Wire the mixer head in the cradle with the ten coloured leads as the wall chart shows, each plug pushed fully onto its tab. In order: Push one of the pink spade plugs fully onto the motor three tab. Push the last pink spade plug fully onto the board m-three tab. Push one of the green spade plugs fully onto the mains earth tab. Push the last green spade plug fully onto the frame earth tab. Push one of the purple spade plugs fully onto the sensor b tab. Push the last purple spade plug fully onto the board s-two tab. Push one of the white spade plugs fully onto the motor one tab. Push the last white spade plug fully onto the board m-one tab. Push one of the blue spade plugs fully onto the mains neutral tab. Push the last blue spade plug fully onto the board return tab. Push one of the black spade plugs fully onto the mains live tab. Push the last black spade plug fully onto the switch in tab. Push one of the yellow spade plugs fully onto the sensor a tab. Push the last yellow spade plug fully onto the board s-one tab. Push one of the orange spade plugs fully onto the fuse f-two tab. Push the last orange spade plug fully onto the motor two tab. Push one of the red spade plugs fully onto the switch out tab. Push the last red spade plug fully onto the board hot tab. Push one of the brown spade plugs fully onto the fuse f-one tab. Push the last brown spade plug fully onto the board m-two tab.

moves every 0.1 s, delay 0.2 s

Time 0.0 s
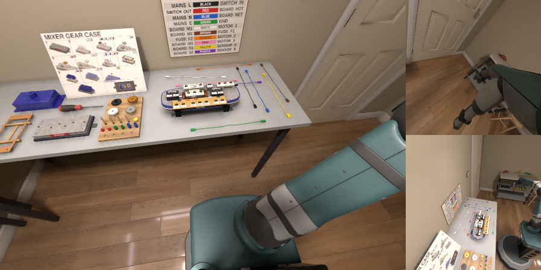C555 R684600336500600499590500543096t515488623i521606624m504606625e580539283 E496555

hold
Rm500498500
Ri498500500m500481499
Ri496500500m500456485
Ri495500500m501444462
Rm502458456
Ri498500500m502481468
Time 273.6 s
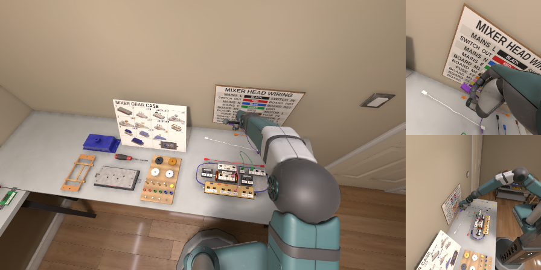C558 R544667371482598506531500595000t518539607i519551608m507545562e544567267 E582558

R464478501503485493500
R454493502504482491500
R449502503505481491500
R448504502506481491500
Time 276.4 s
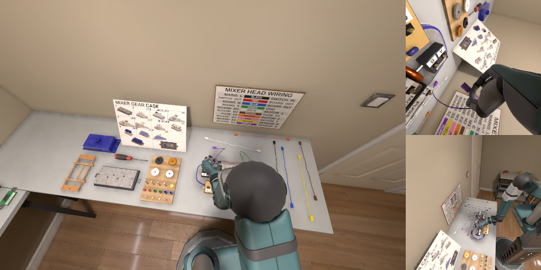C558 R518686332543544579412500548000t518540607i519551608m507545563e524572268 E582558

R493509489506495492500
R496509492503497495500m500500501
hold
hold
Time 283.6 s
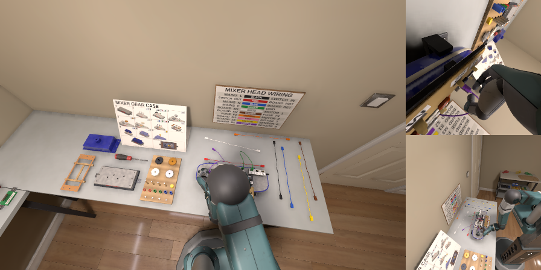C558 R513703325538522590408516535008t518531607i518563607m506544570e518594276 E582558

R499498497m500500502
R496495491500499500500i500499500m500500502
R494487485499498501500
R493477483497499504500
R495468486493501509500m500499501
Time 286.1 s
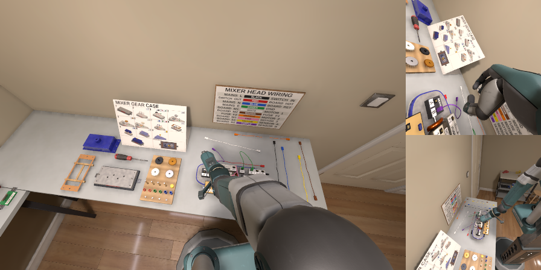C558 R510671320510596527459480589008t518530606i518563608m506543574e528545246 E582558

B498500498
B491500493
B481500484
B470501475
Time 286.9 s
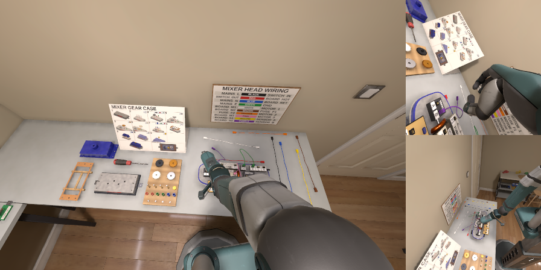C558 R510671320510596527460480589008t518530606i518563608m506543574e530545246 E582558

B434503446
B432504444
B431504444
B433504445
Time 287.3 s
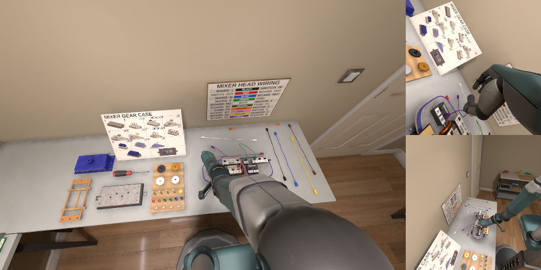C558 R511671320510596527459480589008t518530606i518563608m506543574e528545246 E582558

B436503449
B441503452
B447502457
B455502463
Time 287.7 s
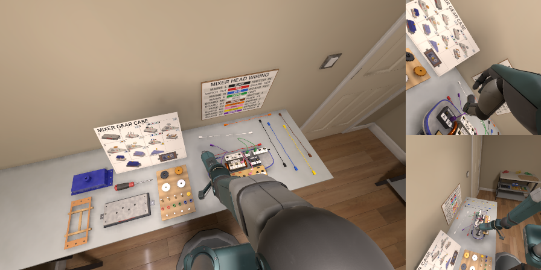C558 R511671320510596527460480589008t518530606i518563608m506543574e531545246 E582558

B463502470
B473501478
R501500500 B484501490
R500500500
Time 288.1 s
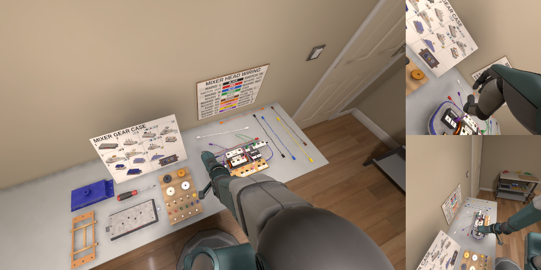C558 R511671320510596527459480589008t518530606i518563608m506543574e530545246 E582558

hold
hold
hold
hold
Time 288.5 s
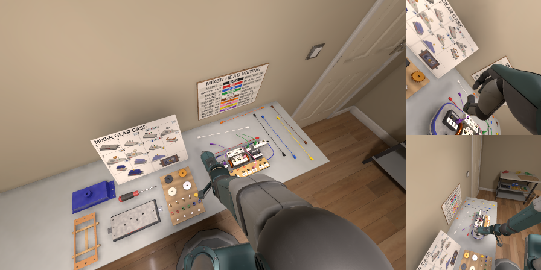C558 R510671320510596526459480589008t518530606i518563608m506543574e528545246 E582558

hold
hold
R503502509499503502500t500503500 B500500500
R506506521497507505500t500507497i501493497m500500499
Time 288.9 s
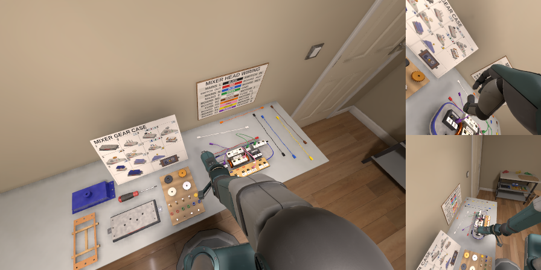C558 R510671320510596526459480589008t518530606i518563608m506543574e528545246 E582558

R509510534495512508500t500504500i500496500m500501500
R512512544493516511500t501508497i502492497m500501499
R515514550493518513500t500500502i500500502m500500501
R516515553493519513500t501505498i501493497m500500499
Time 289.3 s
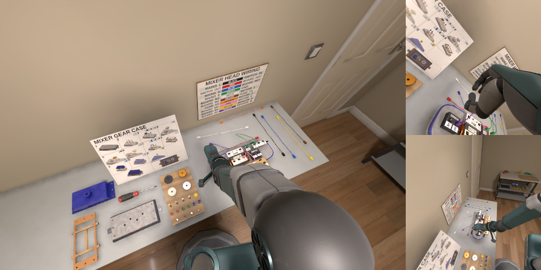C558 R513674331504598520473482595001t518535605i518559607m506543574e529549250 E582558

R516516554493519513500t500497502i499503502m500500501
R516517554494519513500
R516523551495517512500t499496502i499504502
R515530546495515510500
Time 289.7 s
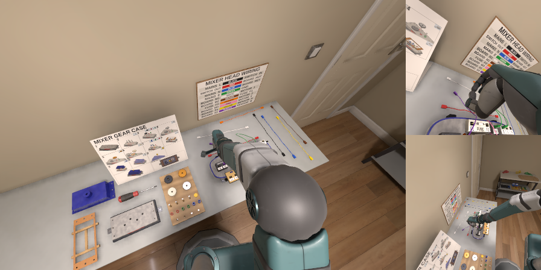C558 R518681353489599509503491600000t518537605i519556607m506543574e532561262 E582558

R512540538497512507500
R509546529498508505500
R507547519500504503500
R505544511501502501500
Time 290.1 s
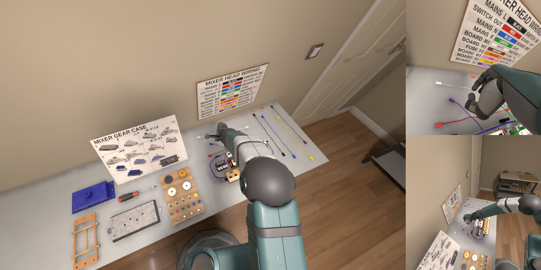C558 R523695371478597505524500597002t518535606i518559608m506544574e535580274 E582558

R503538507
R502531505
R502523504
R501515502
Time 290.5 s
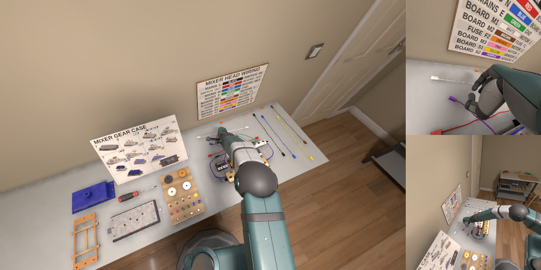C558 R524712376477597506526501596002t517535606i518559608m506544574e535600280 E582558

R501507501
hold
hold
hold
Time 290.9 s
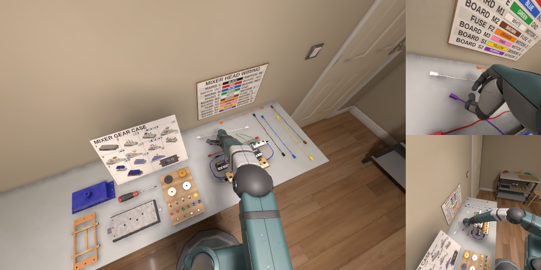C558 R525718377477597506526500596002t517535606i518559608m506544574e536607281 E582558

R498506500
R495513501
R493521501500499500500
R493523502
R495523501500499500500
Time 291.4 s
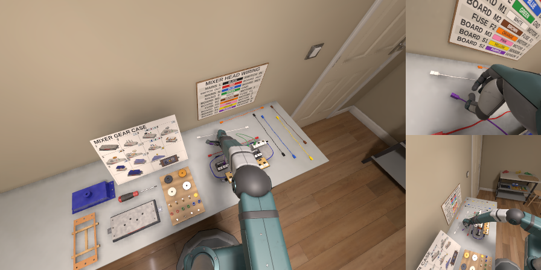C558 R524721377477597506526500596002t517535606i518559608m506544574e535610281 E582558

R497519501
R499515500
R500510500
R500505499
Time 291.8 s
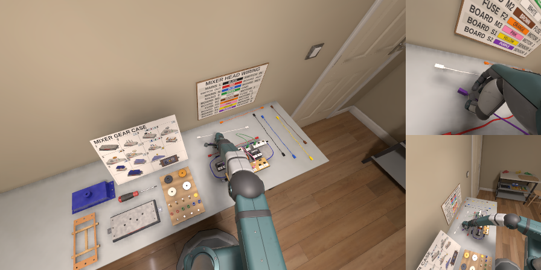C558 R522730378477597506525500597002t517535606i518559608m506544574e534620281 E582558

R500501500
hold
hold
hold
R499500500
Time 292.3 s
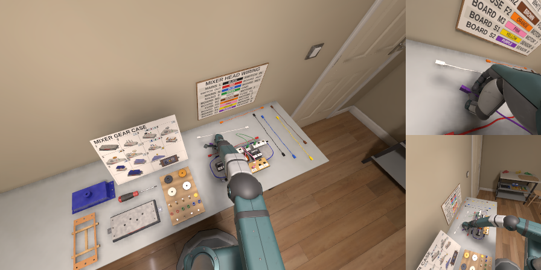C558 R522733378477597506525500597002t517535606i518559608m506544574e534624280 E582558

hold
hold
Rt500506500i500495500
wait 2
Rt500503500i501495500
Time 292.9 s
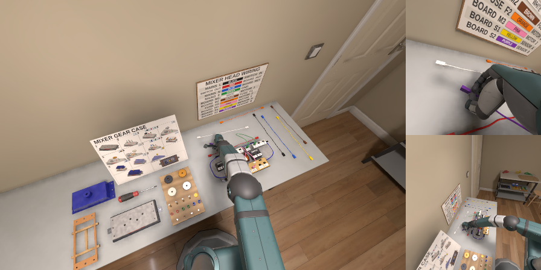C558 R521733378476597506525500597000t517537607i518557608m506544574e534624280 E582558

Rt500503500i501495500
Rt500503500i501495499
Rt500505499i500497499
Rt501511493i502489493m500500499
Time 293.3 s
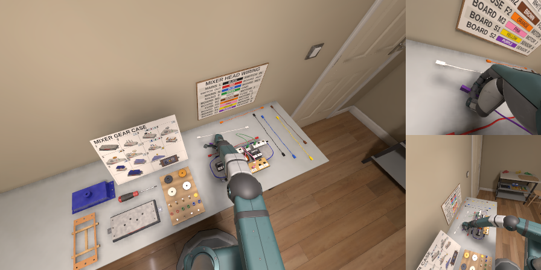C558 R521733378476597506525500597000t518540608i519553609m506544574e534624280 E582558

Rt503519486i504481486m500500497
Rt503516488i504484488
Rt502515490i503486490m500500497
Ri503486490m500500497
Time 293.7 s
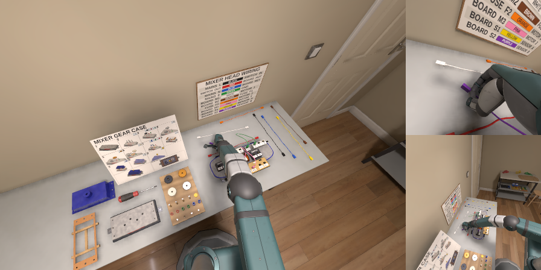C558 R521733378476597506525500597000t518541608i519553609m506544572e534624280 E582558

R500498500m500500497
R500493500m500500497
R500486500m500500497
R501479499m500500497
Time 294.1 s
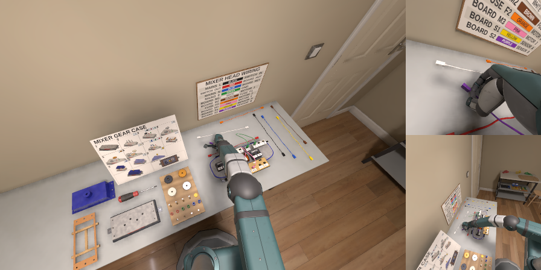C558 R521732378476597506525500597000t518541608i519553609m506544569e534624280 E582558

R503475499m500500497
R504474499m500500497
R504476499500501500500
R504479499m500501498
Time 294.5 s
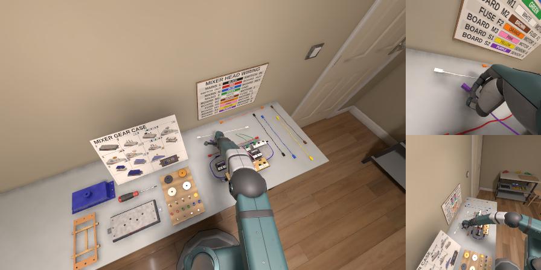C558 R522722378477597506525500597000t518541608i519553609m506544565e535612281 E582558

R504483499
R503487499
R502490499
R501495499499500500500
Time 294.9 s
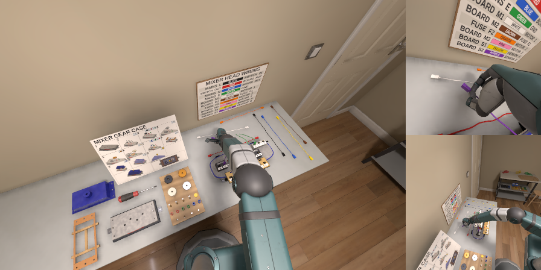C558 R524715377477597507526499597000t518541608i519553609m506545563e535606281 E582558

hold
hold
R500491499
R501480497
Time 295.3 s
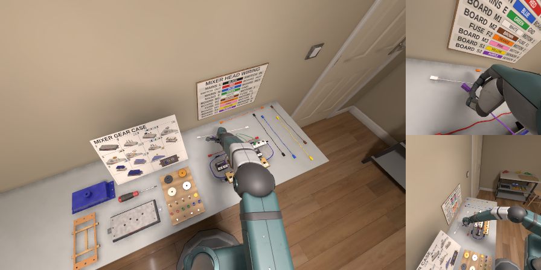C558 R524713377477597506526500597000t518541608i519553609m506545563e535603280 E582558

R502467495
R503458493
R502451491501499499500t502516489i503485489
R501450488502497497500t503519487i504482487
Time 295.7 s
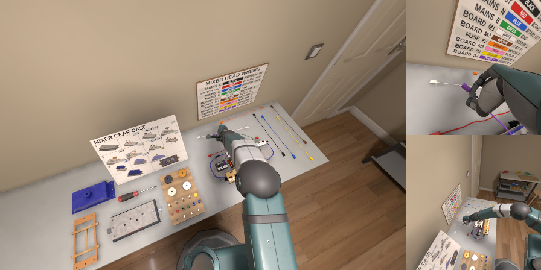C558 R525703376477597506526500596000t518541608i519553609m506545563e536596279 E582558

R500454480505490492500t503521484i505480484
R497463471507484487500t503523482i505478482
R495477468509480483500t504525479i506477479
R494489468510479481500t505527477i507475477
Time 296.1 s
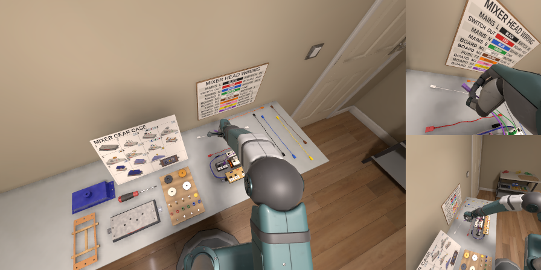C558 R526683369484598510516492598000t518541607i519552609m506545563e536576272 E582558

R494495468511479480500
R493497468511480480500
R493498468512481480500
R494498468512481479500
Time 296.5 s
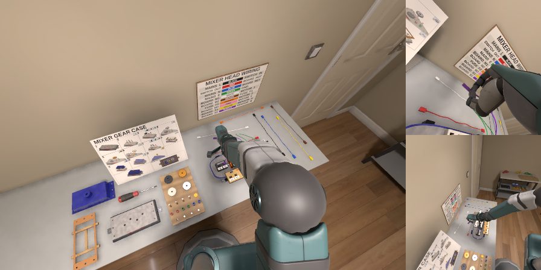C558 R524678356506597525482477596000t518541607i519552608m506545563e534563264 E582558

R495498468512482478500
R495498468512483478500
R499499469513484477500
R505499471513486476500
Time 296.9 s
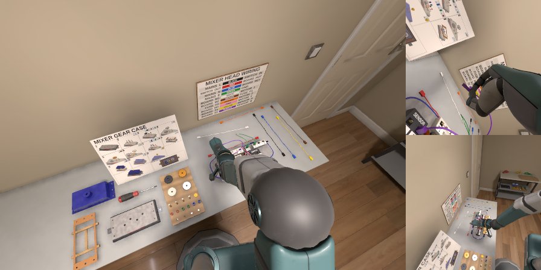C558 R522677341528583549445472579000t518541607i519552608m506545563e531558260 E582558

R512499473513488475500
R519500475514491475500
R528500477514494474500
R534501480513497474500
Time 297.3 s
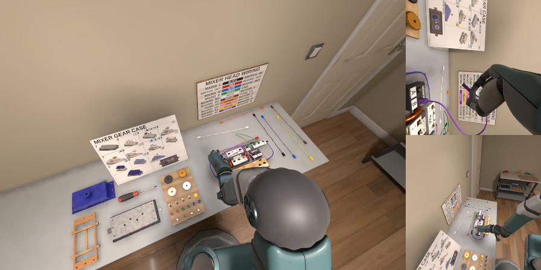C558 R526675331541561567425481564000t518541607i519552608m506545563e531559260 E582558

R535503484511499476500
R533506487510501478500
R527510490508501482500
R521514493506502486500t504526478i506477479
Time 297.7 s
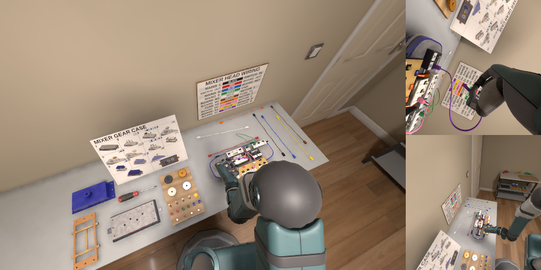C558 R540675324555531578419498558000t518541607i519552608m506545563e535565266 E582558

R513515496503501492500t504524481i506478482
R506513498t503520485i505481485m500501498
R502507499t502517488i504484488
R501502500500500500500t501514490i503487490m500501499
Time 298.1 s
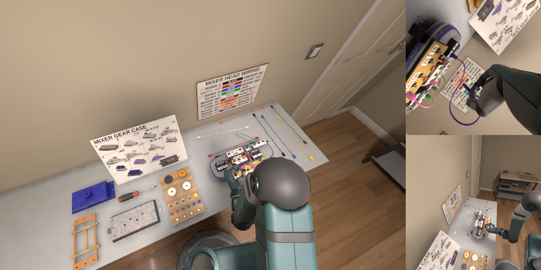C558 R547680321560515579420508559000t518541607i519552608m506545563e539576272 E582558

R500500500
Rm500500501
hold
Rt501515490i503486490
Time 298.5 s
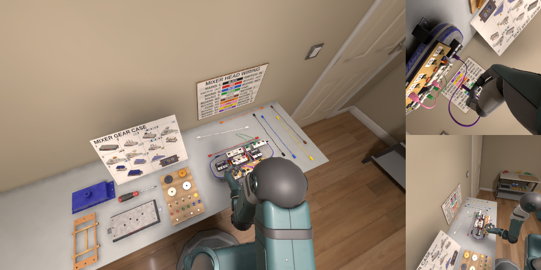C558 R547681321560515579420508560000t518541607i519552609m506546561e539579274 E582558

hold
R500498500t501516489i503485489
R496492502499500503500t502516489m500499501
R490487504498499507500t502517488i504484488
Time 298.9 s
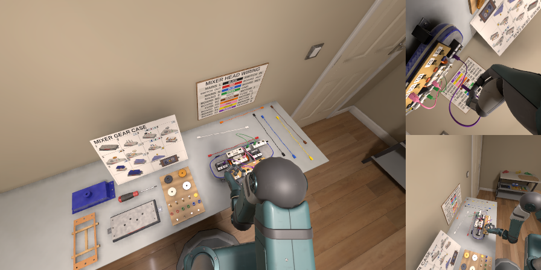C558 R547681321560515579420508560000t518541607i519552609m506546562e539579273 E582558

R478488508494499514500
R468492512491498521500t502518488i504483488
R462496516488500526500t502519486i504482486
R460499519486502528500t503522484i505480484
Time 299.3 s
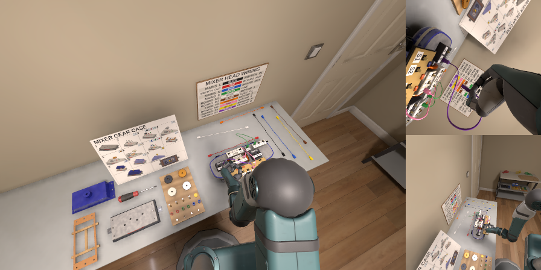C558 R541677324556529578419499558000t518541607i519552609m506545563e537571270 E582558

R465499522486504527500t504524481i506478481
R473499525486507526500t504526479i506476479
R482499528485511526500t505527477i507475477
R490500530485513525500
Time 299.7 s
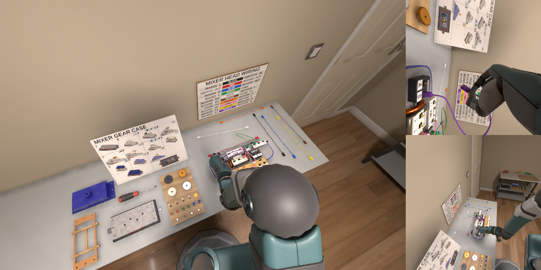C558 R526678332541562567426480564000t518541607i519552608m506545563e531562263 E582558

R496499531486515524500
R500499532487517523500
R502500532487518523500
R503500532487519522500
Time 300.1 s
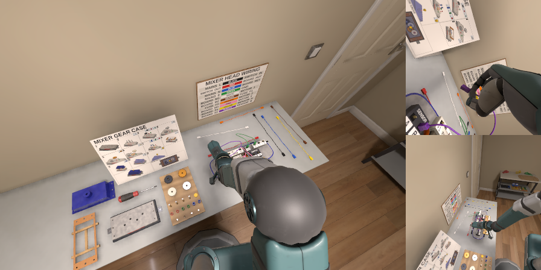C558 R522679346523588542454472584000t518541607i519552608m506545563e531560262 E582558

R503501532488519521500
R504501532488520520500
R504502532488521520500
R504504532489521519500
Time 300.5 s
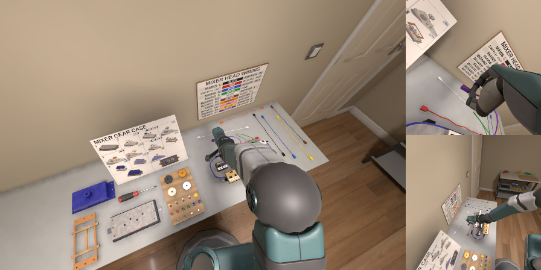C558 R522680358504597523483478596000t518541607i519552608m506545563e533564265 E582558

R503514530490521518500
R502526528491518515500
R501538520495512509500
R500545512498505504500
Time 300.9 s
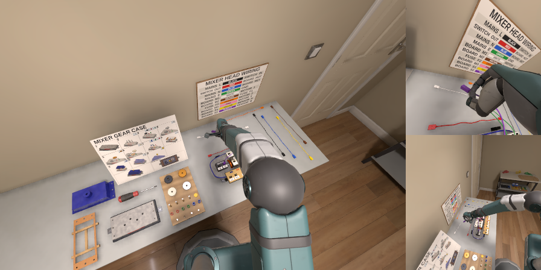C558 R522684371482598508518495598000t518541607i519552608m506545563e534573271 E582558

R499548506
R499548505
R499548504
R499547504
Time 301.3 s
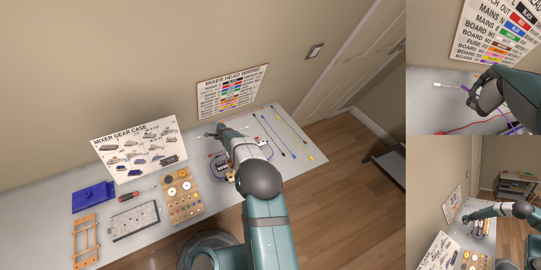C558 R522703376477597505525501597000t518541607i519552608m506545563e534591278 E582558

R499542504
R499536503
R499530501
R500525500
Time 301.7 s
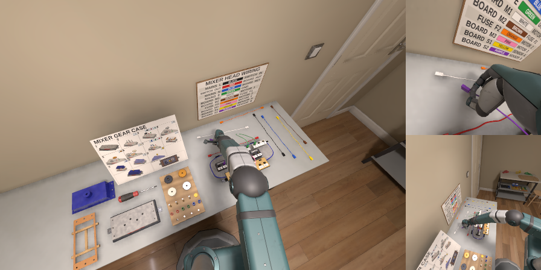C558 R521722378477597505525501597000t518541607i519552608m506545563e534610281 E582558

R500518500
R501512500i506476478
Rt503519485i504483486m500500502
R500501500t500505494i501497495m500499505
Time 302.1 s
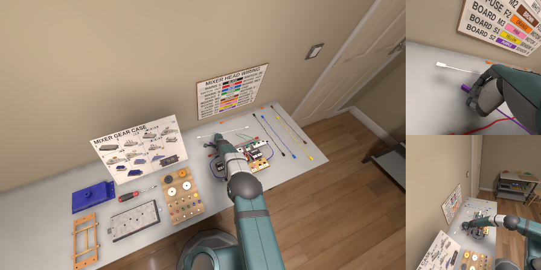C558 R521732378476597506525500597000t518541607i519552608m506545563e534622280 E582558

Rt499495499i499507499m500499509
Rt500494499i499508499m500499506
Rt500493501i499507501
Rt500496501i499503501m500500502
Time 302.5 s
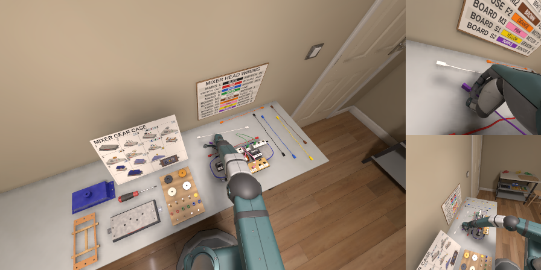C558 R521733378476597506525500597000t518539606i519555607m507543569e534624280 E582558

R501500499m500500502
Ri500499500m500500502
R501499500t500501500m500500502
R501499500m500500502
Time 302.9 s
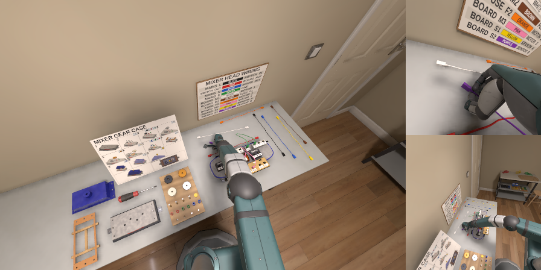C558 R521733378477597506525500597003t518534607i518560608m507543572e534624280 E582558

hold
hold
hold
hold
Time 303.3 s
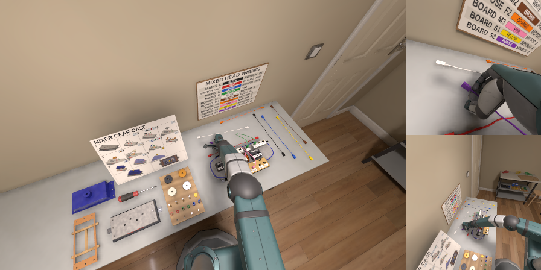C558 R521733378477597506525500597001t518535607i518560608m507543574e534624280 E582558

hold
hold
hold
hold
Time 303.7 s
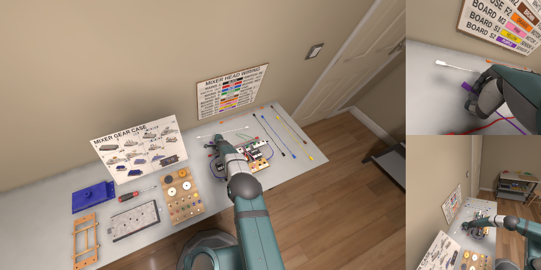C558 R521733378477597506525500597001t518535607i518560608m507543574e534624280 E582558

hold
hold
R499500501
R497500502
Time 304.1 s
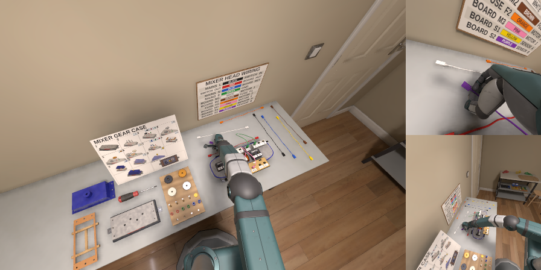C558 R521733378477597506525500597001t518535607i518560608m507543574e534624280 E582558

hold
hold
hold
Rt500504500i501495500
